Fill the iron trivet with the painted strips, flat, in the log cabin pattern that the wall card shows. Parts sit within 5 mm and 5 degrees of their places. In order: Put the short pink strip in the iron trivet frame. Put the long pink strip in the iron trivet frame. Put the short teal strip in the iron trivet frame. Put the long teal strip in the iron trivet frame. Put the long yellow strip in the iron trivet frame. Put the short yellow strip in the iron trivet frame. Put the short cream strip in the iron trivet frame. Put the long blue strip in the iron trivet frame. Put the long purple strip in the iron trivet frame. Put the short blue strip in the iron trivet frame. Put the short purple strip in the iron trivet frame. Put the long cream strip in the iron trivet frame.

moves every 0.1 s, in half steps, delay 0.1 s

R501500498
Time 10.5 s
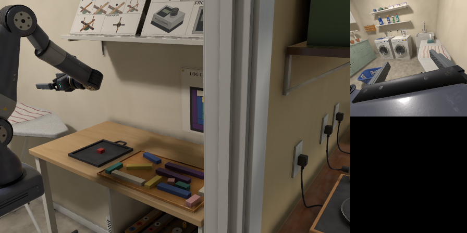C518 R359567589409507540538483591110e370504523

B500496500
B499487499
B498474499
B498461499
B497451498
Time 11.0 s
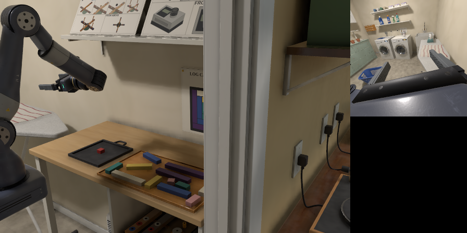C518 R365567584409507540538483591110e375504519

B497444497
B496440497
R498498499 B496438497
B496440497
B497446498
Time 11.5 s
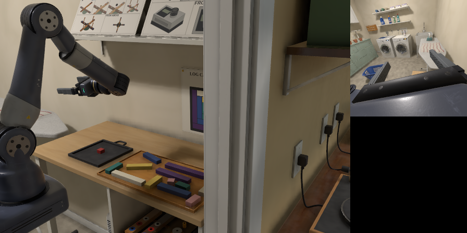C518 R392567563409507541539483590110e399504499

B498453498
B498463498
B498475499
B499488500
hold
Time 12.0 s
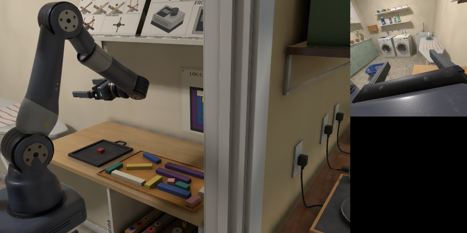C518 R408567549409507542540483590110e417504484

hold
hold
hold
hold
R501504498
R501516498e500518500
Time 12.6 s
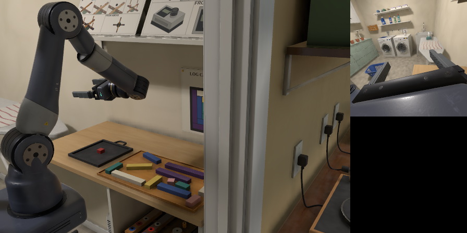C518 R408567550409507542540483590110e418504484

R501532498e498534499
R498542499e500542500
R498550499e505544505
R501548498e503542503
R501542498e502540501
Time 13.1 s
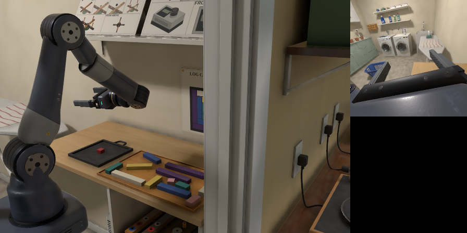C518 R408577550409507542540483590110e418513485

R501538498e500540500
R499536498e498540499
R499536498e499538498
R501538498e500540500
R500538500e500540500
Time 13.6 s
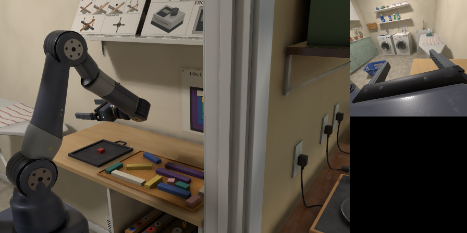C518 R408588550409507542540483590110e418524485

R500530500e497538497
R501518498e493528494
hold
hold
hold
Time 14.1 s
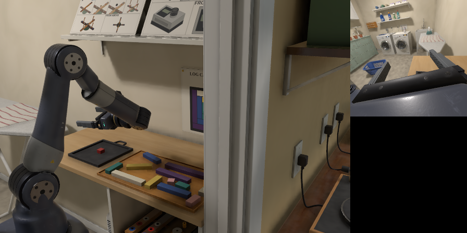C518 R408595550409507542540483590110e417532484

hold
hold
R514502495497506497460
R531504492493514496460
R550502484491522494460
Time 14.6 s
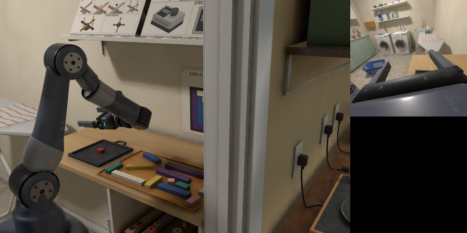C518 R410595549411509544543484589103e418531483

R563502480490526491460
R571500474488530491460
R574496470486532490460
R573494466487532488465
R574492462489532489500
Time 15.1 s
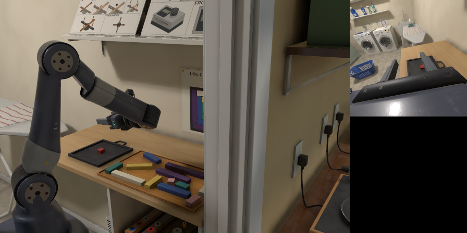C518 R429595543427522565564489576058e416529474

R571490459488532491500
R568490454488534491500
R567490452488534491500
R563492449488534493500
R562494448489534495500
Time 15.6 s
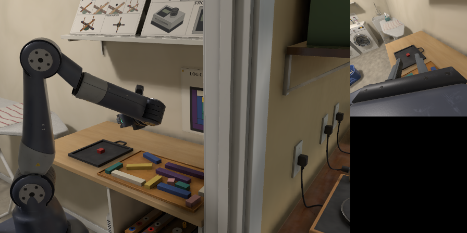C518 R449593531453535581584490553036e409526465

R556496447489532495500
R552498444489532495500
R551500441488534497500
R547504440488534499500
R544508437487534501500
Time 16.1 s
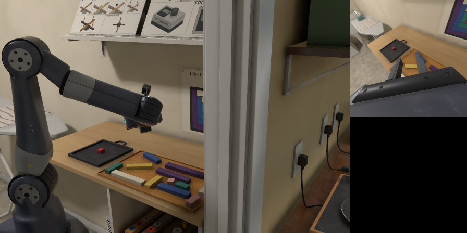C518 R464592515482546587596491525036e402525460

R539512438489534501500
R537518438489534501500
R534522437489534503500
R530524435490534506500
R524528434490536508500
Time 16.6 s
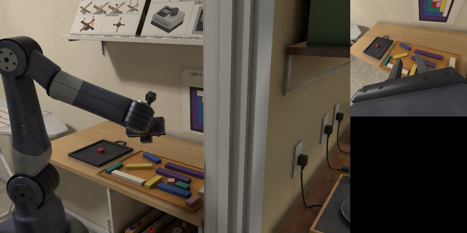C518 R474597497508554584600494494036e396524458

R521532435490534508500
R515532444492530506500
R511530453494526507500
R505522466495518505500
R504514478495510503500
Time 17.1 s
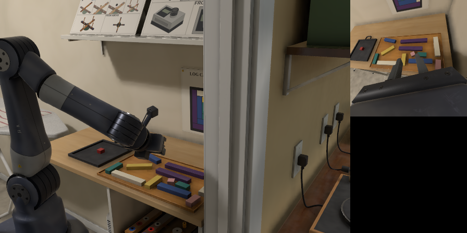C518 R478605482527561575594500467036e394524458

R503506490498504501500
R501502498
hold
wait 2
R505510514498498501491
R511524530495494503500
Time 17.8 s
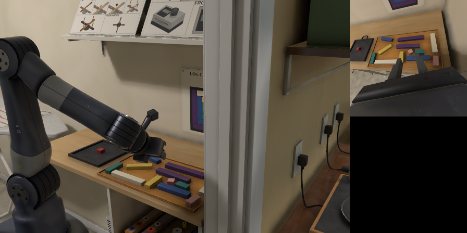C518 R479606480528562573593500464036e394524458

R517540546493490502500
R518550557491486502500
R520558563489484503500
R522562566489484503500
R522564566489486501500
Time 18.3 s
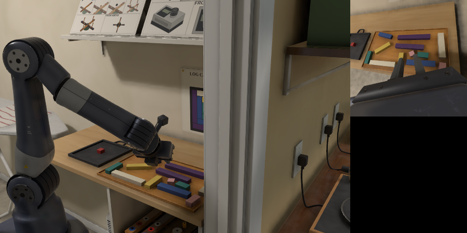C518 R483618493519568571597500474027e406525458

R521564561489486501500
R516560548494488500500
R510552532496492499500
R504538516
R500526506
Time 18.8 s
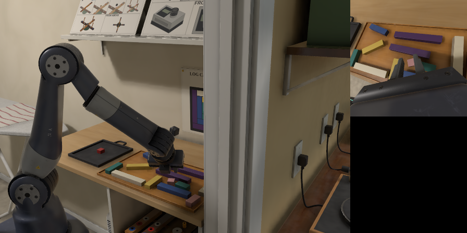C518 R488634507510574567599500486027e423530462

R500512500
hold
hold
R500500500
hold
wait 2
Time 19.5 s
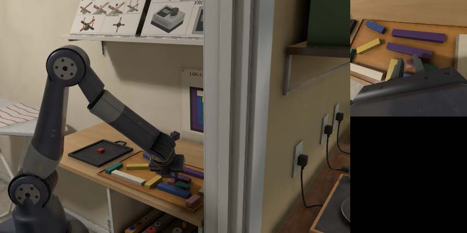C518 R488638508510574566599500486027e426531463

R497510497
R497522497499502502500
R499522498
R500518500
hold
R498502499
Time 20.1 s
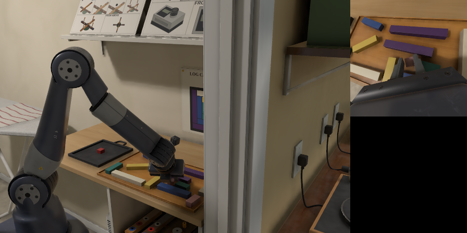C518 R487642507510574566599500485027e429533463

hold
R500500500500500500486
hold
hold
hold
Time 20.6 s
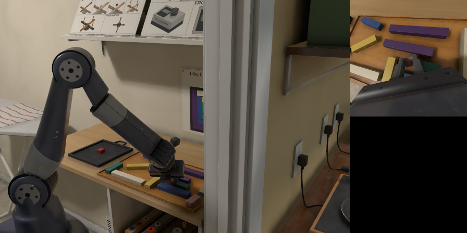C518 R487643508510574566599500485023e430533463

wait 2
R498480499
R495458503501498498500
R476444520499490498500
R454446541498480499500
R434464559499472502500
R424482569499468502500
